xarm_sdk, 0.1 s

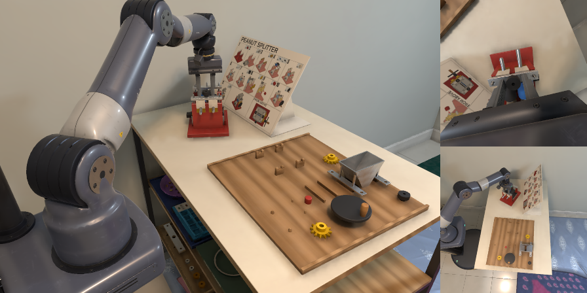R 611 337 1002, -1 1 -100, -84 54 1, 35. Base. Camera -42 -532 1423, 54 67 -51, 76 -65 -3
arm.set_servo_cartesian([611.2, 337.4, 1002.5, 179.3, 0.2, -122.9])
arm.set_gripper_position(272)
base.move(0.0, 0.0, 0.0)

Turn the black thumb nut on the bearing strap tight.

arm.set_servo_cartesian([611.7, 337.8, 1003.3, 179.3, 0.1, -96.9])
base.move(-0.1, 0.2, 0.0)
